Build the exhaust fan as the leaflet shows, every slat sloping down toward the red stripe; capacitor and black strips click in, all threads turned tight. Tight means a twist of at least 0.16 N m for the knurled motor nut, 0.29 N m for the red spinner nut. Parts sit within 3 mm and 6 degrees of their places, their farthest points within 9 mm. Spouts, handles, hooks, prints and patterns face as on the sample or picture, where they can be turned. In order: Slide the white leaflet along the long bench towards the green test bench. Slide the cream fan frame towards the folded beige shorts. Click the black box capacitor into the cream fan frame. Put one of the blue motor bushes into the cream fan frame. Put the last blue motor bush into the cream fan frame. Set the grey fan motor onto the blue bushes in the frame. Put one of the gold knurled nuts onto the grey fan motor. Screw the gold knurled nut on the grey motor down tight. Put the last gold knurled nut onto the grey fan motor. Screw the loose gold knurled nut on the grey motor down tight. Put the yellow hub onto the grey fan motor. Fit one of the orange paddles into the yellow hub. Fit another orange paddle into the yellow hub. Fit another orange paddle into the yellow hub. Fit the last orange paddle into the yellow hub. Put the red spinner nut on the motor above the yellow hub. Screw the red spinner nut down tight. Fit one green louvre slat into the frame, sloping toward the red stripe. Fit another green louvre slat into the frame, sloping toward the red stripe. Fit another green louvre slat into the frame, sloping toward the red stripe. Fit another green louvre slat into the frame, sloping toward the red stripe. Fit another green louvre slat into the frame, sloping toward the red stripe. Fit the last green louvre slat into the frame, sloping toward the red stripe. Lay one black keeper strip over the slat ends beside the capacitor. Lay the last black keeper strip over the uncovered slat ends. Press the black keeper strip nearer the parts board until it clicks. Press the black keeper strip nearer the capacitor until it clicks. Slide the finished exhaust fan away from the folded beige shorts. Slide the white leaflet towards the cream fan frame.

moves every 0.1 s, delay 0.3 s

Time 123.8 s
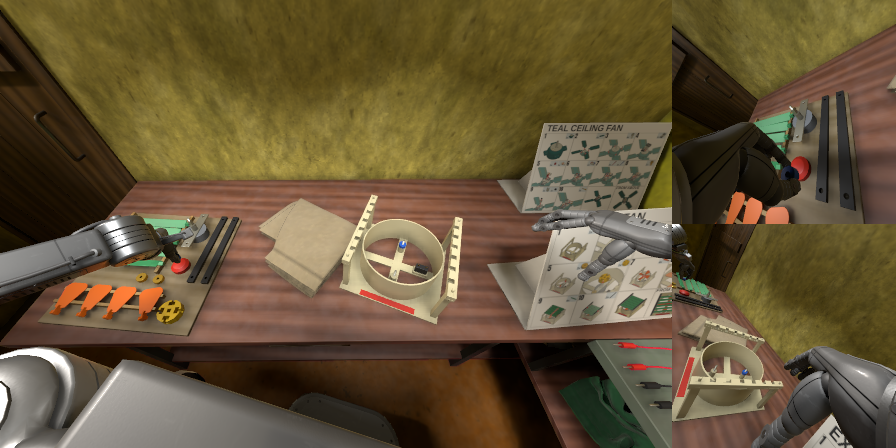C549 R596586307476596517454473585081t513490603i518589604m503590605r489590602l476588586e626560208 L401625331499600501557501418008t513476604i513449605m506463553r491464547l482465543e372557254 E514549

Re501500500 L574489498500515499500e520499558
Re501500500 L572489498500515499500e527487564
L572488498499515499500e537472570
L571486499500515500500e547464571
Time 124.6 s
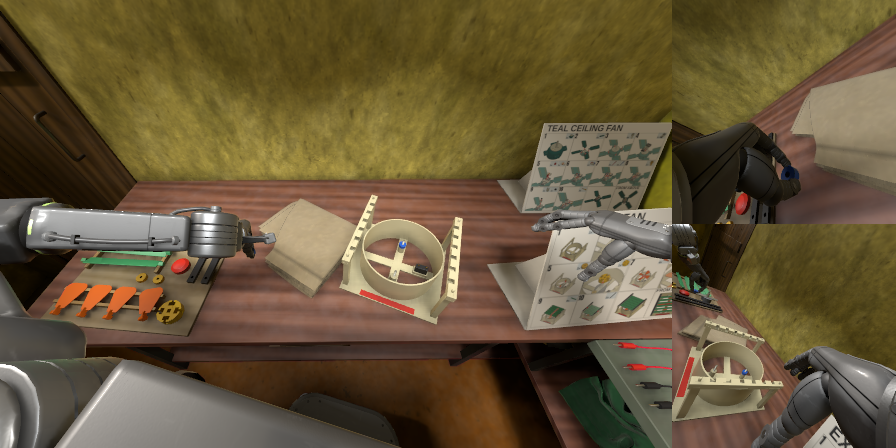C549 R596587307476596517454473585081t513490603i518589604m503590605r489590602l476588586e626560208 L448619330501600500528500404008t513476604i513449605m506463553r491464547l482465543e385551291 E514549

L577487497500516499500e577464536
L577486498500516499500e578464526
L577486498500516499500e574471518
L576486498500516499500
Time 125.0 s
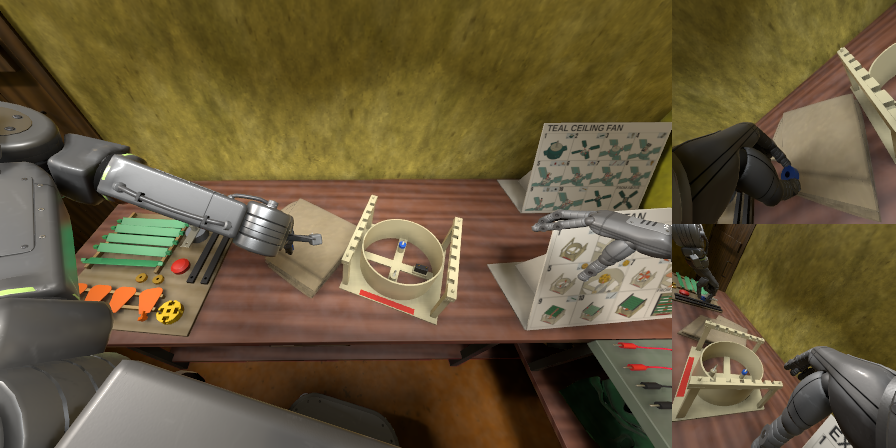C549 R596587307476596517454473585081t513490603i518589604m503590605r489590602l476588586e626561207 L472614330500600500511500401008t513476604i513449605m506463553r491464547l482465543e407539310 E514549

L576486498500516499500
L576488498500516499500e560497507
L576492498500517499500e558501504
L574500498500519499500e554511504
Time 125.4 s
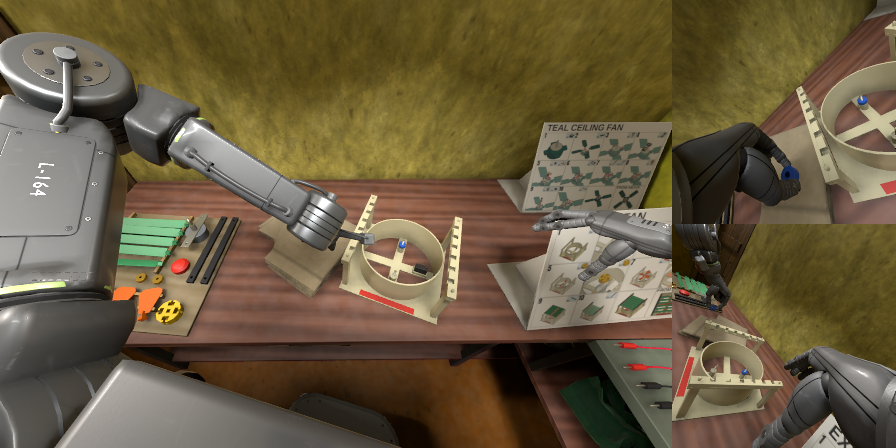C549 R595586307476595517454473585081t513490603i518589604m503590605r489590602l476588586e626561207 L500609330500600500491500400008t513476604i513449605m506463553r491464547l482465543e432528317 E514549

L566518498500520499500e547527506
L553536499500521499500t502488497e533546510
L533553500500519499500e517560512
L516561500500517498500e503565511
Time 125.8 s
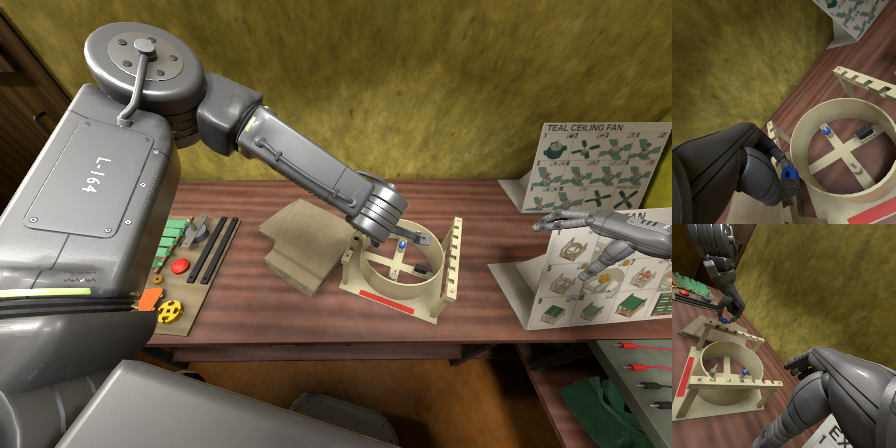C549 R595586307476595517454473585081t513490603i518589604m503590605r489590602l476588586e626561207 L524607329499600500473500404008t513476604i513449605m506463553r491464547l482465543e451528319 E514549

L504559500500513498500e494563508
Re500499501 L498550500500510499500e493552504
L497538500e496539501
L497526500e498522500
